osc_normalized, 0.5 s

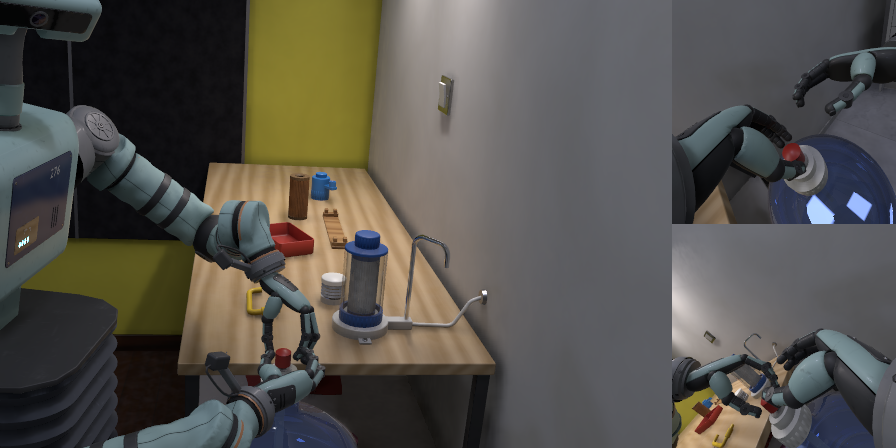R 493 -67 140, -19 98 2, 98 19 0, 36, tips 13 15 104, 18 63 106, 3 64 105. L 480 -3 115, -6 -31 -95, -99 17 1, 31, tips 13 -17 105, 18 -61 106, 3 -61 105. Base. Camera 592 -989 640, -5 95 -31, 99 7 7

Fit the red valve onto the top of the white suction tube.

[0.000, 0.000, 0.000, 0.000, 0.000, 0.000, 0.12, 0.000, 0.000, 0.000, 0.000, 0.000, 0.000, 0.000, 0.000, 0.000, -0.009, -0.008, 0.070, 0.170, -0.041, 0.001, 0.24, 0.000, 0.000, 0.000, 0.000, 0.000, 0.000, 0.000, 0.000, 0.000, 0.000, 0.000, 0.000]
